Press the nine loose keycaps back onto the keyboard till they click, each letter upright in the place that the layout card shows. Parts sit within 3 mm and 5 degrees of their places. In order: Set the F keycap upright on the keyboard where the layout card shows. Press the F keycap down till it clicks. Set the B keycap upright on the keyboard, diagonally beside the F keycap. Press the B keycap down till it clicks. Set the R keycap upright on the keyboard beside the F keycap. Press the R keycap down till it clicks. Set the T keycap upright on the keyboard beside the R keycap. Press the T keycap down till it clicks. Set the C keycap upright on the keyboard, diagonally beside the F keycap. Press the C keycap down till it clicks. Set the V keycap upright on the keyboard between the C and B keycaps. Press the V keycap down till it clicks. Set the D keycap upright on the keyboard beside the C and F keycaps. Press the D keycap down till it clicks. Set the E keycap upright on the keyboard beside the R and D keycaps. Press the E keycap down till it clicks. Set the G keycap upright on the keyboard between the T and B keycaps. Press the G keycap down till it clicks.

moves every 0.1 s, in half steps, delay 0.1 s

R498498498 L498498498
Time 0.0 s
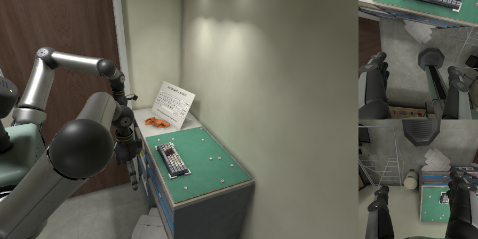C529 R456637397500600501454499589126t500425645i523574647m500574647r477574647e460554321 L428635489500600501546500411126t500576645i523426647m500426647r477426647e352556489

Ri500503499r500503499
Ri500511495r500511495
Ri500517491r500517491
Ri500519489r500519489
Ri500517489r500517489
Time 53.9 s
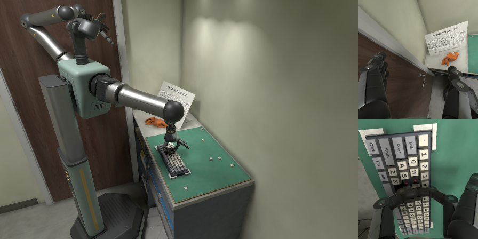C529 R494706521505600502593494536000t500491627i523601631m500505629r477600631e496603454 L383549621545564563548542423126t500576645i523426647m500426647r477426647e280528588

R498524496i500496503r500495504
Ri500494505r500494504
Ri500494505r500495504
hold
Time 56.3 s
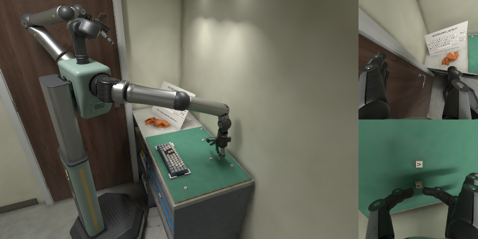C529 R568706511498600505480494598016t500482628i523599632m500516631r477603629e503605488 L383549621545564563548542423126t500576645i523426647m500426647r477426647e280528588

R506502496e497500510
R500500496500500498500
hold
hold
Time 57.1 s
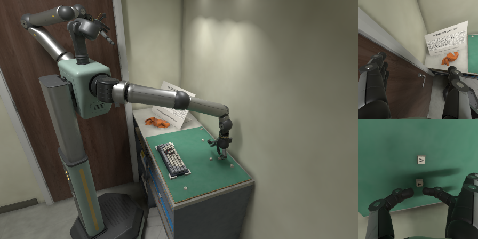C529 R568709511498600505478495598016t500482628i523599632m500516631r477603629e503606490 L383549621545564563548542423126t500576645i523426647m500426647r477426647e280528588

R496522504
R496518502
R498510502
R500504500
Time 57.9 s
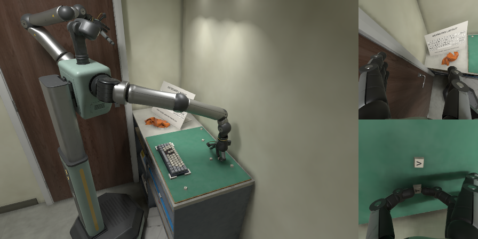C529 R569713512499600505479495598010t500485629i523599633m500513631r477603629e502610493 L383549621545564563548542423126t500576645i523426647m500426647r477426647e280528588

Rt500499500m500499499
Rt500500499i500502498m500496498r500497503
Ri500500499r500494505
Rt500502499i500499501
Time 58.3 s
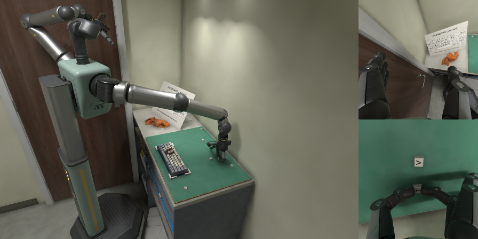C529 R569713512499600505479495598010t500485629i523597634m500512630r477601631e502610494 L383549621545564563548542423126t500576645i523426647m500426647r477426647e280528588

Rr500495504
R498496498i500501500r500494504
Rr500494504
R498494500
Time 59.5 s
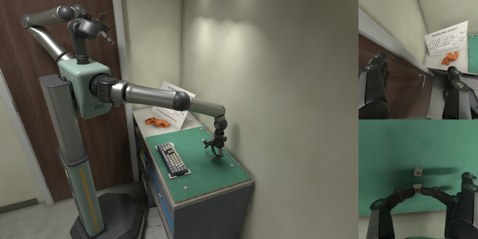C529 R558706512498600505455495589009t500485629i523592638m500512631r477591637e502600475 L383549621545564563548542423126t500576645i523426647m500426647r477426647e280528588

R403478504500438502500
R403480506500438502500
R403482508500438502500
R405486506500440502500
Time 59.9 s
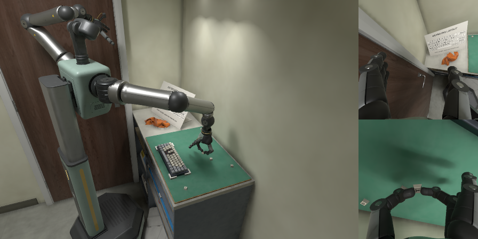C529 R537701513497600503419495559009t500485629i523592638m500512631r477591637e499595461 L383549621545564563548542423126t500576645i523426647m500426647r477426647e280528588

R405488504500440504500
R405488504500438504500e488486475
R405492504502438502500
R403494504502438502500
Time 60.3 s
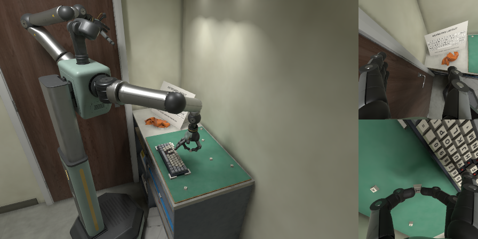C529 R517699515495600501401495516009t500485629i523592638m500512631r477591637e496593454 L383549621545564563548542423126t500576645i523426647m500426647r477426647e281528588

R406498503500440502500
R411500505500442502500
R425506504500452502500
R446512502500464500500
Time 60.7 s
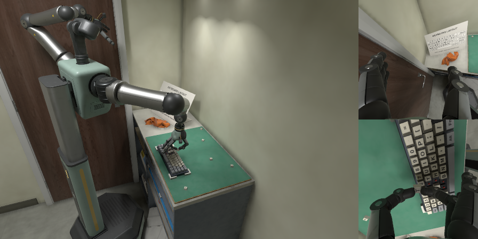C529 R499700515495600498404495473009t500485629i523592638m500512631r477591637e496593453 L383549621545564563548542423126t500576645i523426647m500426647r477426647e281528588

R468514499500480500500
R484512499500492502500
R494506500
hold
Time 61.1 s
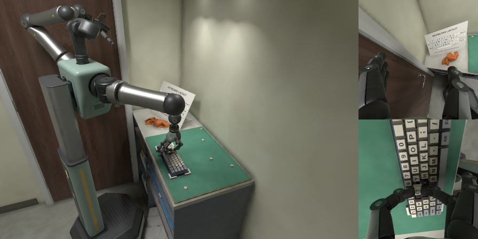C529 R494702515495600498407494464009t500485629i523592638m500512631r477591637e496594454 L383549621545564563548542423126t500576645i523426647m500426647r477426647e280528588

hold
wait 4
R500502500
R500508500
R500512500500498498500
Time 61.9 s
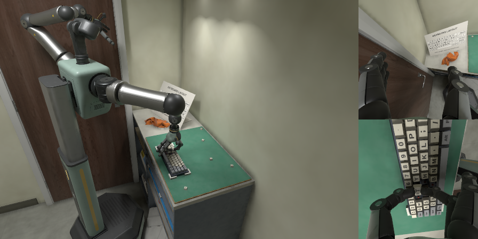C529 R494703516495600498407494465009t500485629i523592638m500512631r477591637e496595454 L383549621545564563548542423126t500576645i523426647m500426647r477426647e280528588

R500512500
R498508500
R498506500
hold
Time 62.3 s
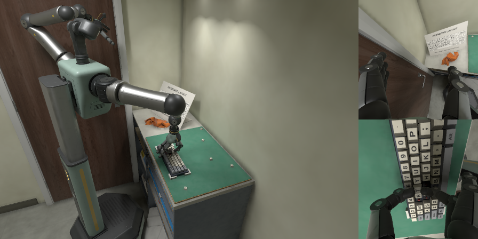C529 R494705516495600498407495464009t500485629i523592638m500512631r477591637e497595455 L383549621545564563548542423126t500576645i523426647m500426647r477426647e280528588

Ri500499500m500498500
Rt500501500i500499500m500499500
Rt500499500i500501500m500501500
hold
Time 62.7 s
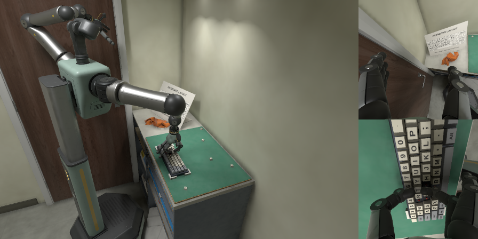C529 R494706516495600498407495464009t500485629i523591638m500512631r477591637e497596455 L383549621545564563548542423126t500576645i523426647m500426647r477426647e280528588

Rt500498500m500502500
Rt500499500i500503497m500502500r500505497
Ri500507494r500508494
Ri500508493r500509494
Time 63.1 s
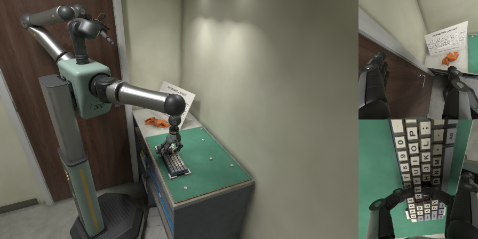C529 R494706516495600498407495464012t500484629i523593637m500514631r477595635e497596455 L383549621545564563548542423126t500576645i523426647m500426647r477426647e280528588

Rr500506495
Rr500504497
R498496498i500506495r500502498
R496492498t500502500i500507494m500498500r500502499
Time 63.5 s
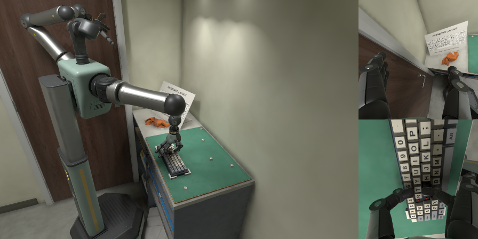C529 R494705516495600498407495464013t500484629i523596635m500514631r477602629e497595455 L383549621545564563548542423126t500576645i523426647m500426647r477426647e280528588

Rt500505500m500495500
Rm500495500
R498498500t500504500m500495500
Rt500504500m500495500
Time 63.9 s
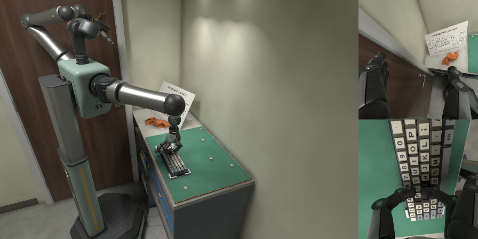C529 R494705515495600498407495464004t500488629i523601631m500509631r477602629e497595454 L383549621545564563548542423126t500576645i523426647m500426647r477426647e280528588

Rm500495500
R498500500t500504500
R498504500t500504500
R500510500t500500499m500499499
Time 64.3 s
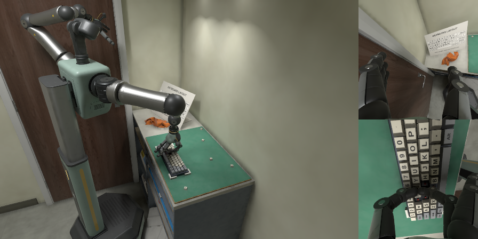C529 R494705516495600498407495464000t500491629i523601631m500506631r477602629e497595455 L383549621545564563548542423126t500576645i523426647m500426647r477426647e280528588

R500512498t500501498i500500499m500495497r500497502
R498516498t500501499i500498501r500494505
R498520498i500497502r500494505
R498524496i500499501m500496500r500495504
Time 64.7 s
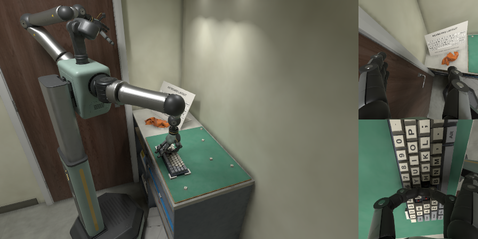C529 R494706516496600498407496464000t500492626i523596635m500505629r477598633e497596455 L382549621545564563548542423126t500576645i523426647m500426647r477426647e280528588

Ri500501499r500494504
hold
hold
R500498498i500498501r500498502
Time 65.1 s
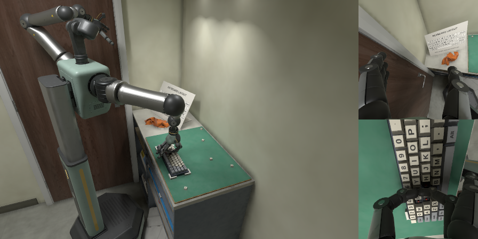C529 R494706516496600498407496464000t500492626i523596635m500505628r477592637e497596455 L382549621545564563548542423126t500576645i523426647m500426647r477426647e280528589

R506476502500498502500t500500502i500497502
R530462524500490502500t500499501i500499500m500499500r500502499
R554458546500482500500t500495501i500505496m500506500r500507495
R575470564500474500500t500492501i500508493m500511500r500510492
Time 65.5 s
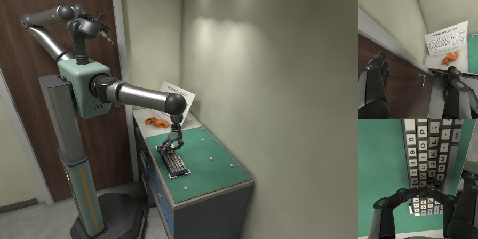C529 R501700521495600498410495457000t500490628i523595635m500506631r477594636e498594458 L383549621545564563548542423126t500576645i523426647m500426647r477426647e281528588

R588486573498470500500i500507495r500509493
R592496576498470500500t500495500i500505496
R596502578500468500500
R592508574500468498500
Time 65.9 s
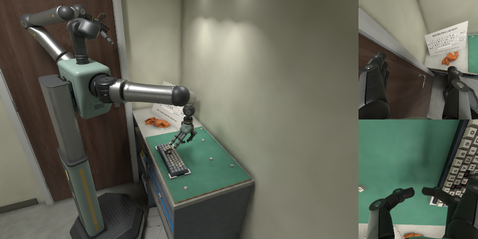C529 R521699538495600496422494437014t500483629i523602630m500515631r477603629e503593479 L383549621545564563548542423126t500576645i523426647m500426647r477426647e280528588

R592512574500470498500i500502498e503504617
R591514569500472498500i500503497
R585516567500472498500
R570518556500476498500
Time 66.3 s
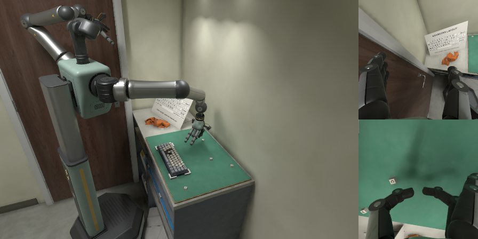C529 R540702554495600495438493422015t500482629i523601631m500516631r477603629e502596506 L383549621545564563548542423126t500576645i523426647m500426647r477426647e280528588

R555516542502482496500
R534514523502490496500
R515510507500496498500
R506504500500498498500
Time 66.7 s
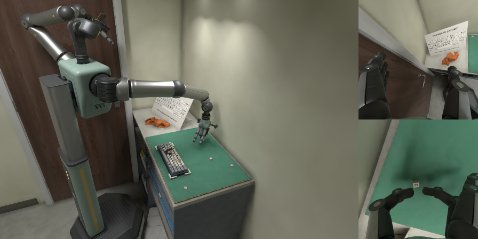C529 R548706561497600496446494416015t500482629i523601631m500516631r477603629e497602520 L383549621545564563548542423126t500576645i523426647m500426647r477426647e280528588

hold
hold
hold
hold
R496502500
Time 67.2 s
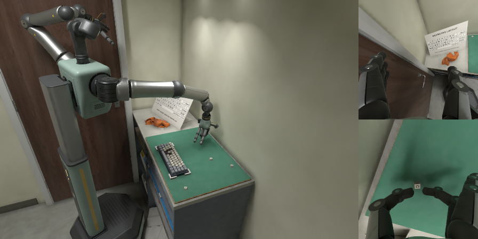C529 R548706561497600496446495416015t500482629i523601631m500516631r477603629e497603521 L383549621545564563548542423126t500576645i523426647m500426647r477426647e280528588

R492506501
R492512503
R494518502
R494520502
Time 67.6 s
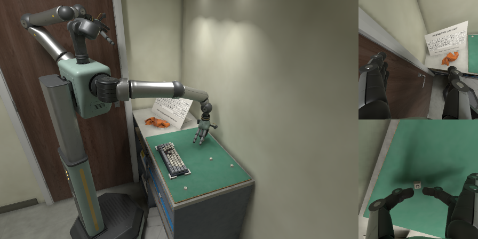C529 R547709562497600496446495416015t500482629i523601631m500516631r477603629e496604522 L383549621545564563548542423126t500576645i523426647m500426647r477426647e280528588

R496520500
R498516500
R498510498
R498506498
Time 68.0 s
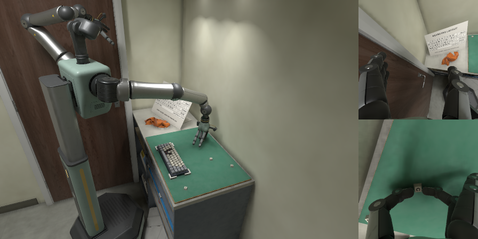C529 R547713562497600496446495416015t500482629i523601631m500516631r477603629e495607523 L383549621545564563548542423126t500576645i523426647m500426647r477426647e280528588

Rt500502500i500502498m500498500
Rt500505500m500495500
R496498498m500495500
Rt500504500m500495500
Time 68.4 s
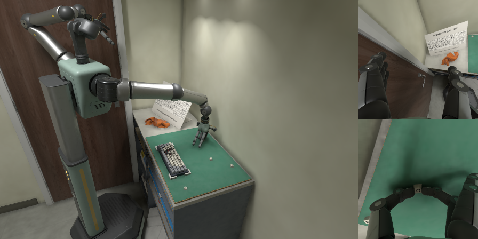C529 R546713562497600496446495416010t500485629i523600632m500513631r477603629e495608523 L383549621545564563548542423126t500576645i523426647m500426647r477426647e280528588

Rt500500499m500498499
Rt500501498i500500499m500496497r500497502
Ri500499501r500496504
Rt500502499i500498502m500496498r500495504
Rr500494505
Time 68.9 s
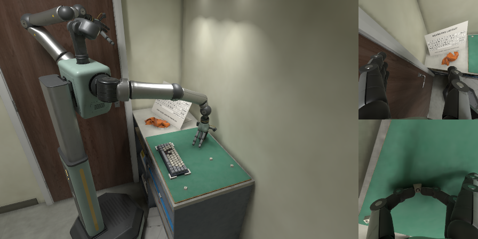C529 R546713562497600496446495416009t500485629i523597634m500512630r477600631e495607523 L383549621545564563548542423126t500576645i523426647m500426647r477426647e280528588

hold
R498498498i500499501r500495504
hold
R500496498
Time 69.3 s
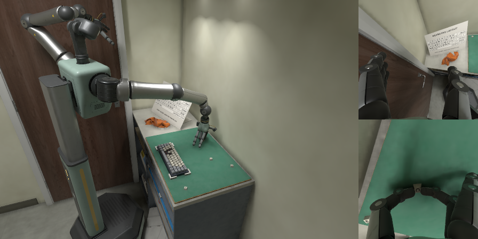C529 R546713562497600496446495416009t500485629i523597634m500512630r477594636e495607523 L383549621545564563548542423126t500576645i523426647m500426647r477426647e280528588

R498494498
R498492498
R496488496500504500500
R492484495500508500500
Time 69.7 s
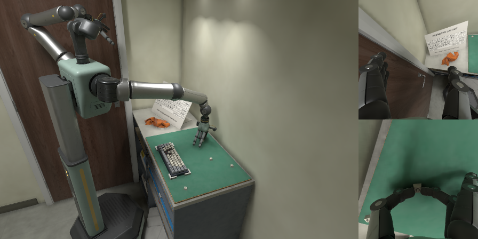C529 R546712562497600496446495416009t500485629i523596635m500512630r477593637e496606522 L383549621545564563548542423126t500576645i523426647m500426647r477426647e280528588

R487482489500520500500
R477482482500536500500
R468482475500554500500
R458480471502568500500
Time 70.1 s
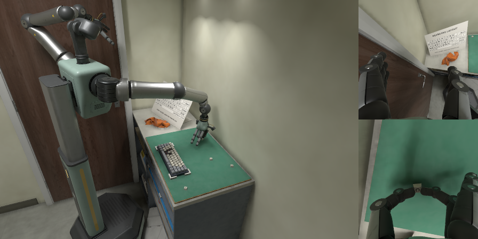C529 R543708560496600496430495429009t500485629i523596635m500512630r477593637e500602512 L383549621545564563548542423126t500576645i523426647m500426647r477426647e280528588

R453482466502578500500
R453484464500580500500
R453486466500578500500e508498430
R450488468500580500500e503498432
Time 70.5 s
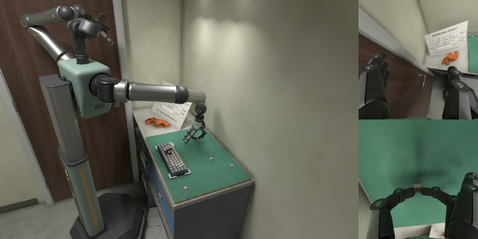C529 R533704553495600499402495479009t500485629i523596635m500512630r477593637e503602494 L383549621545564563548542423126t500576645i523426647m500426647r477426647e280528588

R450488468502582500500
R453490466502580500500
R453490466500580500500
R451492466500580502500
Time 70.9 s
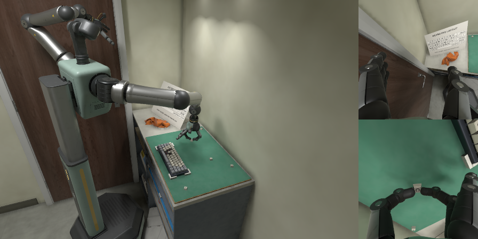C529 R523702545496600502408495540009t500485629i523596635m500512630r477593637e503603479 L383549621545564563548542423126t500576645i523426647m500426647r477426647e280528588

R452492468500580502500
R452492468500580500500
R450492468500582500500e490498453
R453494466500580500500e489496457
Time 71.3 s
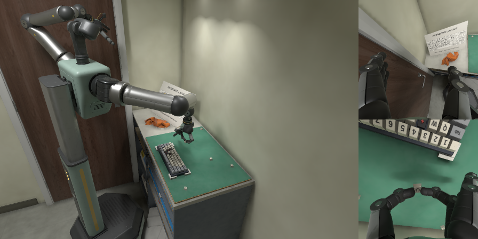C529 R513700538498600504447495585009t500485629i523596635m500512630r477593637e500604467 L383549621545564563548542423126t500576645i523426647m500426647r477426647e280528588

R451494466500580500500e487500457
R450494468500580500500e487500459
R452496468500580500500
R452496468500580500500t500503498m500497499
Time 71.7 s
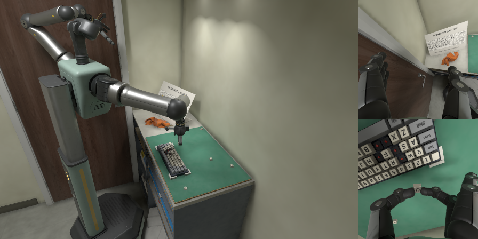C529 R503699531501600505506495600009t500485629i523596635m500512630r477593637e498604459 L383549621545564563548542423126t500576645i523426647m500426647r477426647e280528588

R452498468500580500500
R452498468500580500500
R453502466500580500500
R456504470500576500500
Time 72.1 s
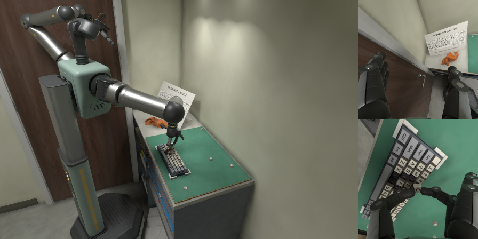C529 R493699524503600504562495579009t500485629i523596635m500512631r477593637e495605453 L383549621545564563548542423126t500576645i523426647m500426647r477426647e281528588

R460506473500568500500
R468508477500554500500e497496492
R475510484500538500500e498498496
R487510493500522500500
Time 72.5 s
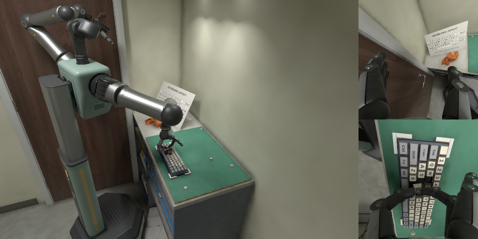C529 R485701519505600502590495542009t500485629i523596635m500512631r477593637e494605450 L383549621545564563548542423126t500576645i523426647m500426647r477426647e281528588

R494508496500510500500
R498504498
hold
hold
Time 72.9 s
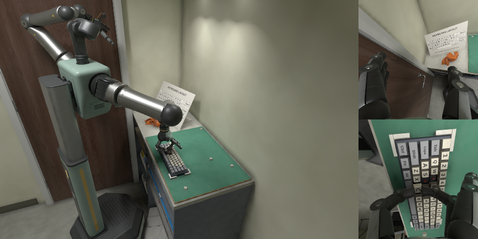C529 R484702518505600502593495536009t500485629i523596635m500512631r477593637e494605450 L383549621545564563548542423126t500576645i523426647m500426647r477426647e280528588

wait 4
R498504498
R498508496
R498510496
R498510496
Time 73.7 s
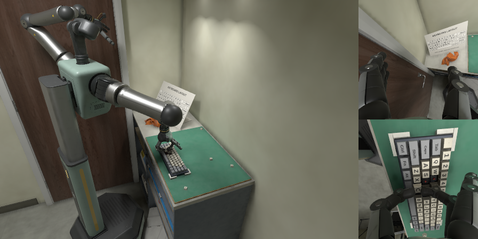C529 R484704518505600502593495536009t500485629i523596635m500512631r477593637e494606450 L383549621545564563548542423126t500576645i523426647m500426647r477426647e280528588

R498508498
R498506500
hold
Rt500502499m500497499
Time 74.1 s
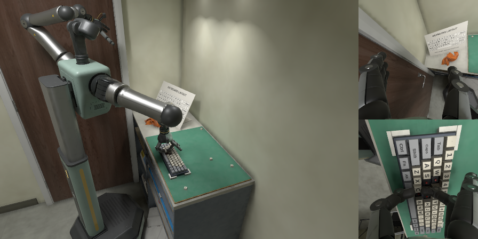C529 R484706518505600502593495536009t500485629i523596635m500512631r477593637e494606450 L383549621545564563548542423126t500576645i523426647m500426647r477426647e280528588

Rt500501500m500499500
Rt500499500m500501500
hold
Rt500498500m500502500
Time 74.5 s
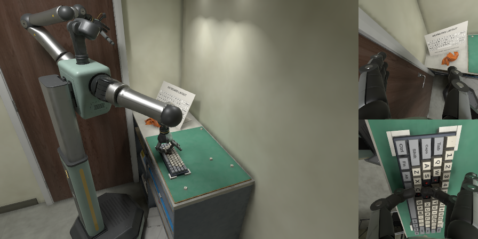C529 R484706518505600502593495536010t500485628i523596635m500512631r477593637e494606450 L383549621545564563548542423126t500576645i523426647m500426647r477426647e280528588

Ri500503498m500502500r500504497
Ri500504496r500507494
Ri500505496r500508494
Rr500506495
